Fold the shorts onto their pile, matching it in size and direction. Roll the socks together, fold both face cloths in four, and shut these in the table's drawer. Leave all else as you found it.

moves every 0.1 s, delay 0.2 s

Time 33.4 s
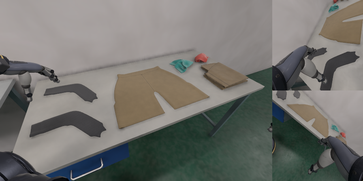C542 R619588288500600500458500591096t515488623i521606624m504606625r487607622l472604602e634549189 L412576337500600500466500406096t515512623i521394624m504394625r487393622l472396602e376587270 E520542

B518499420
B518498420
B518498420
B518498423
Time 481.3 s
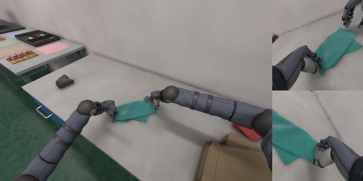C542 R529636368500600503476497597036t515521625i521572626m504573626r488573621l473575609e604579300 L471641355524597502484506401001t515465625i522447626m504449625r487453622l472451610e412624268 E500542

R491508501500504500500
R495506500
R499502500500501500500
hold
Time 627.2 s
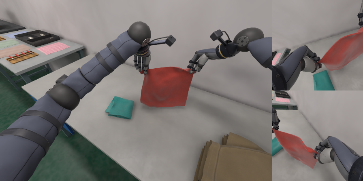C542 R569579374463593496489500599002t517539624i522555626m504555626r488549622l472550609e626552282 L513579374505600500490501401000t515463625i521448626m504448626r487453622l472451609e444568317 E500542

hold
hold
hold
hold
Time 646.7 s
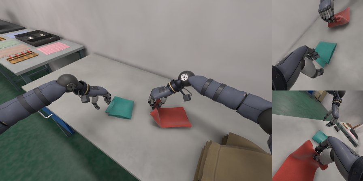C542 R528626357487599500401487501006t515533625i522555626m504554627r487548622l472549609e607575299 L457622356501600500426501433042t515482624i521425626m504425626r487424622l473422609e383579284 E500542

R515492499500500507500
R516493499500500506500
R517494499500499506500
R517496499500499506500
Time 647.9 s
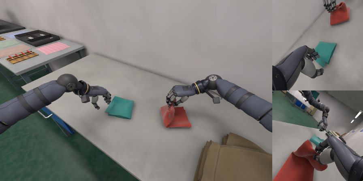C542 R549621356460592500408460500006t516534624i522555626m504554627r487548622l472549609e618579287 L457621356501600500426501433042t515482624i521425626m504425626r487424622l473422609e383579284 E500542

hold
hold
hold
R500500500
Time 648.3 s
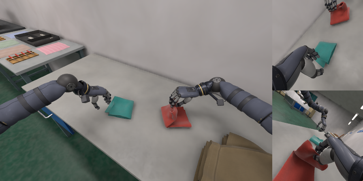C542 R552622356456590500410456500006t516534624i522555626m504554627r487548622l472549609e619581285 L457621356500600500426501433042t515482624i521425626m504425626r487424622l473422609e383579284 E500542

hold
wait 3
R503501500500500502500
R507504500500500504500e501500499
R510507499500500505500e501502498
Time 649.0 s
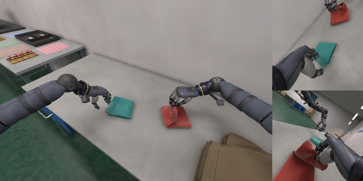C542 R553622356456590500410456500006t516534624i522555626m504554627r487548622l472549609e619581285 L457621356501600500426501433042t515482624i521425626m504425626r487424622l473422609e383579284 E500542

R513508499500500506500
R513510499500499507500
R513511500500499507500
R512511500500500507500
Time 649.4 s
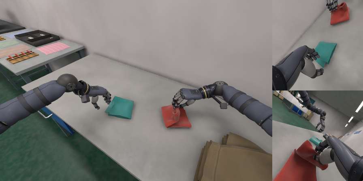C542 R557625356449586500414449500006t516534624i522555626m504554627r487548622l472549609e619583284 L457621356501600500426501433042t515482624i521425626m504425626r487424622l473422609e383579284 E500542

R511512499500500506500e493516499
R511512499500500506500e491519499
R510513499500500506500e490517500
R509514500500500506500
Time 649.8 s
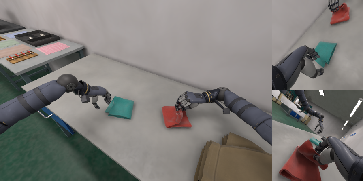C542 R562630355440580500420440499005t516534624i522555626m504554627r487548622l472549609e616588284 L457621356500600500426501433042t515482624i521425626m504425626r487424622l473422609e383579284 E500542

R508514500500500505500
R506511500500500503500
R504507500500500502500
hold
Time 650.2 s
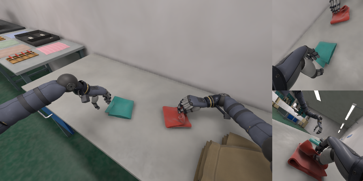C542 R566635355434575500425434500005t516534624i522555626m504554627r487548622l472549609e612594285 L457621356501600500426501433042t515482624i521425626m504425626r487424622l473422609e383579284 E500542

hold
hold
R500498500500500495500t501514496i499492497m500497498r500504500l499503501
R500496500500500490500t499494501i500512501m499515501r498521503l495517503
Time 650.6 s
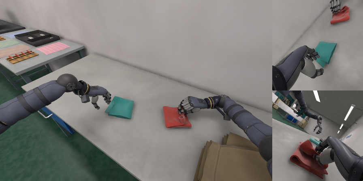C542 R566637355433574500426433500005t516534624i522555626m504554627r487548622l472549609e610595286 L457621356500600500426501433042t515482624i521425626m504425626r487424622l473422609e383579284 E500542

R500495499500500486500t499471501i500530501m500532500r499536502l497537501
R501495499500500485500t499463500i499534500m500534499r499538499l502542495
R502496499500500484500t500470499i499529498r502524498l503526495
R503496500501501484500t500486498m500513498r502512498l502513496
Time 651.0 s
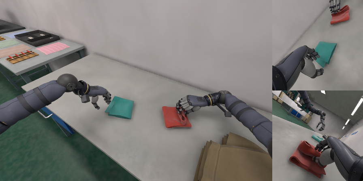C542 R567636355446584500416446500043t515518626i522575628m503577628r485575625l467577612e614592284 L457621356500600500426501433042t515482624i521425626m504425626r487424622l473422609e383579284 E500542

R504497499501500485500r502507498l502504499
R505498499500500485500l502502499e507484500
R504500499500500485500r500503499
R502500499500500487500
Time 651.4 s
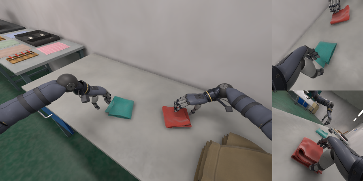C542 R569635355468595500405468499083t515497624i521596626m504595625r488595622l472596607e619586282 L457621356500600500426501433042t515482624i521425626m504425626r487424622l473422609e383579284 E500542

R501500500500500492500
hold
hold
hold
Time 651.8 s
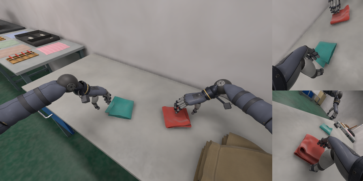C542 R571635355483599500401483500084t515497624i521596626m504596625r488596622l472597606e620581283 L457622356500600500426501433042t515482624i521425626m504425626r487424622l473422609e383579284 E500542

R495497499500501499500t500510500i500493500m500491500r500492500l500495502
R490494499500501496500t500514500i500489500m500488500r500488500l500491503
R484492499500501494500t500513500i500490500m500488500r500488500l500491503
R479491498499502492500t500505500i500490500r500490500l500492501
R477493498499502491500t500504500i500496500m500495500r500495500l500494500
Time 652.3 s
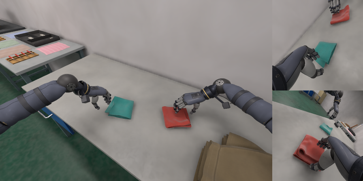C542 R569634355485599500401485500074t515502624i521592626m504591625r488592622l472594607e620581283 L457622356500600500426501433042t515482624i521425626m504425626r487424622l473422609e383579284 E500542

R477496498500502490500t500504500i500496500m500496500r500496500
R476499498500502490500i500497500l500497500
R476500499500502490500i500498500m500499500
R476503498499501489500t501508499i500495499m500497499e488492516
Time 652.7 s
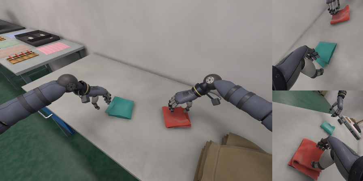C542 R561631354497600500400498503055t515512624i521581626m504581625r488580622l472583609e619578286 L457622356500600500426501433042t515482624i521425626m504425626r487424622l473422609e383579284 E500542

R477504498499501490500t500503500i500498500m500499500e487493516
R482504499500501493500t500499500i501500500
R489504499500501495500
R495502499i500501500
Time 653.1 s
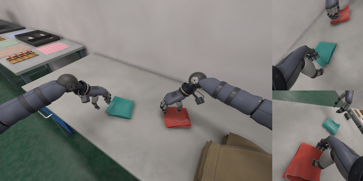C542 R551632353514599499401514505045t515518624i521577625m504578625r488579622l472581609e613576293 L457621356500600500426501433042t515482624i521425626m504425626r487424622l473422609e383579284 E500542

hold
hold
hold
R499503499
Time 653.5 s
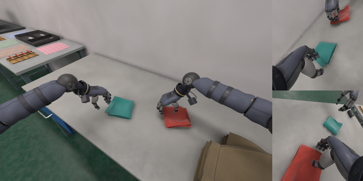C542 R547633353520598498402520507048t515515624i521578626m504578625r488579622l472581609e611575295 L457621356500600500426501433042t515482624i521425626m504425626r487424622l473422609e383579284 E500542

R498507499500499500500
R498511499500497500500
R498513499500497500500
R498514499501497499500
R498513499501497499500
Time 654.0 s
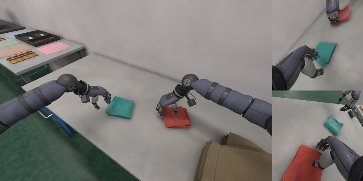C542 R546636353520598499402520504048t515515624i521578626m504578625r488579622l472581609e610577295 L457621356500600500426501433042t515482624i521425626m504425626r487424622l473422609e383579284 E500542

R498510498500498500500
R498507499500498500500
hold
R500501500
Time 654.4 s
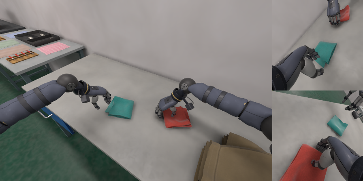C542 R545641352521598500402521501048t515515624i521578626m504578625r488579622l472581609e609579296 L457621356500600500426501433042t515482624i521425626m504425626r487424622l473422609e383579284 E500542

hold
Rt500501501
hold
R500502500
R501503500t500501500
R501504499
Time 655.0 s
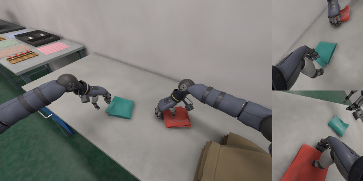C542 R545642352521598500402521500048t515515625i521578626m504578625r488579622l472581609e609580296 L457621356500600500426501433042t515482624i521425626m504425626r487424622l473422609e383579284 E500542

hold
R501504500
hold
hold
Rt500501499
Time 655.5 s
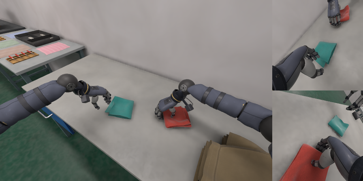C542 R545643353521598501402521500048t515515625i521578625m504578625r488579622l472581609e609580296 L457621357501600500426501433042t515482624i521425626m504425626r487424622l473422609e383579284 E500542

Ri501501500
hold
Rt500502500
R502504499i500502500
Rt500505500i500497500m500496500r500496500l500496500
R503504499t500505500i500495500m500495500r500495500
R504504499i500495500m500495500r500495500l500495500
R505503499t500504500i500496500m500495500r500495500l500495500
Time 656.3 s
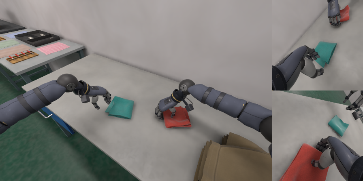C542 R545643353520598501402520500048t515515624i521578625m504578625r488579622l472581609e609580296 L457621357501600500426501433042t515482624i521425626m504425626r487424622l473422609e383579284 E500542

R506502500t500504500i500496500m500495500r500495500l500495500
R506501500t500503500m500495500r500495500l500495500
R506502500t500503500i500496500m500495500r500495500l500495500
R506502499t500503500i500496500m500495500r500495500l500495500
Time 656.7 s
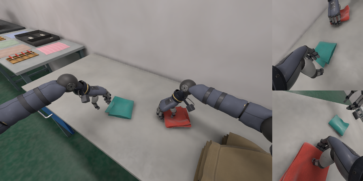C542 R547643352521598501402521500035t515521624i521572625m504571625r488571622l472573609e610580295 L457621357501600500426501433042t515482624i521425626m504425626r487424622l473422609e383579284 E500542

R506503499t500504500m500495500r500495500l500495500
R505503500i500496500m500494500r500495500l501494500
R504503500t500505500i500496500m500494499r500495500l501494500
Rt500505500i500496500m500494499r500495500l500494500
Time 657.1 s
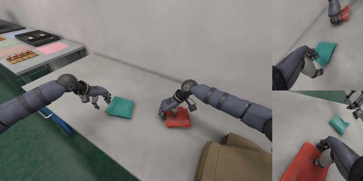C542 R549643352521598501402521500030t515523624i521569625m504566626r488565622l472567609e611580294 L457621357501600500426501433042t515482624i521425626m504425626r487424622l473422609e383579284 E500542

R502504500t500505500i500496500m500494500r500494500l500495500
R501504500t500506500i500495500r500494500l500495500
Rt499506500i500495500m500495500r500494500l500494500
Rt499501500i500495500m500494500r500494500l500494500
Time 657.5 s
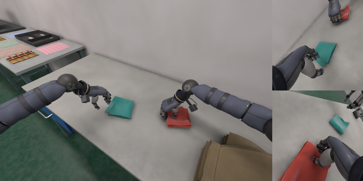C542 R550643353521598501402521500021t516525625i521564625m504559625r488559622l472560609e611580294 L457621357501600500426501433042t515482624i521425626m504425626r487424622l473422609e383579284 E500542

Ri500495500m500494499r500494500l500494500
Ri500495500m501494499r500494499l500495500
Ri500494500m501494500r500495499
Ri500494500
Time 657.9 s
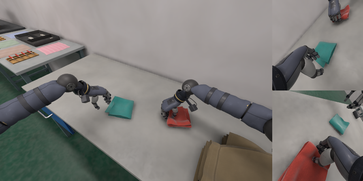C542 R550643353521598501402521500016t516525625i521559626m503553626r487552622l472552610e611580294 L457621357501600500426501433042t515482624i521425626m504425626r487424622l473422609e383579284 E500542

R502501500500500501500i500493499
R502497500500500502500i500493498m500497499
R503493500499500502500t500509499i499496499
R503489500499500503500t500516497i499495498m500496498
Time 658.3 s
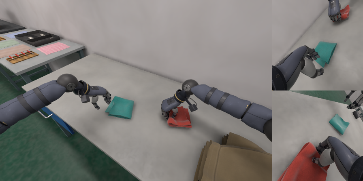C542 R550643352521598501402521500012t515524625i521553626m504549626r487547621l472549610e611580294 L457621357501600500426501433042t515482624i521425626m504425626r487424622l473422609e383579284 E500542

R503486500t501522495i499492497m500495497
R503485499500500502500t502524493i499490496m500494496
R504486500500500502500i499490496
R506487500500500502500m501493497
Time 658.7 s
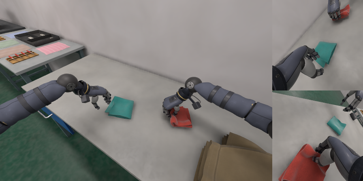C542 R551638352518598500402518500007t515527625i521550625m504548626r487547621l472549610e612579293 L457621356501600500426501433042t515482624i521425626m504425626r487424622l473422609e383579284 E500542

R507487500500500502500
R507488500
R506491500500500501500t502522493i499489496
R505494500
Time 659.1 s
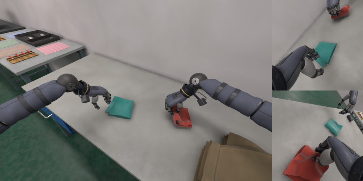C542 R553632352514599500401514500006t515528625i521550625m503549626r487547622l472549610e615577291 L457621356501600500426501433042t515482624i521425626m504425626r487424622l473422609e383579284 E500542

Rt502523493
hold
R500500500t502524493i498490496
hold
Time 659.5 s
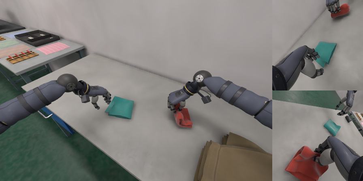C542 R555630352514599500401514500006t515528625i521549625m503548626r487547622l472549610e616576290 L457621356500600500426501433042t515482624i521425626m504425626r487424622l473422609e383579284 E500542

R500499500
R503495500
R507491501500501500500
R511485501
R514480500500502500500
R513477499
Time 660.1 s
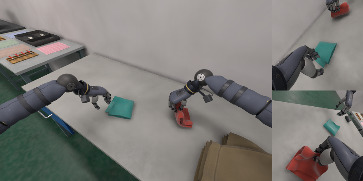C542 R556628352514599500401514500006t514528625i520549625m503548626r487547622l472549610e617575290 L457621356501600500426501433042t515482624i521425626m504425626r487424622l473422609e383579284 E500542

R511477497499502500500e507487496
R509476496499505500500
R508476495500508499500
R505477493500510499500
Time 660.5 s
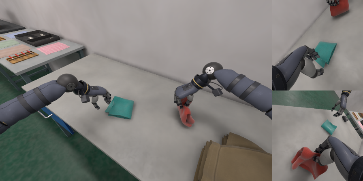C542 R562618352513599499401513503006t514528625i520549625m503548626r487547622l472549610e620570288 L457621356500600500426501433042t515482624i521425626m504425626r487424622l473422609e383579284 E500542

R502477491500513500500
R500477489500514500500
R498478487500513500500
R497483489500510500500
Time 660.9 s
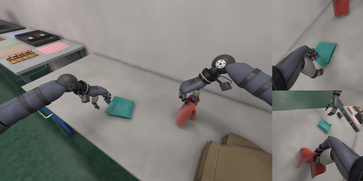C542 R564609349514599497402514515006t514528625i520549625m503549626r487547622l472549610e624566283 L457621356501600500426501433042t515482624i521425626m504425626r487424622l473422609e383579284 E500542

R498489493500507500500
R499495497
R500498499
hold
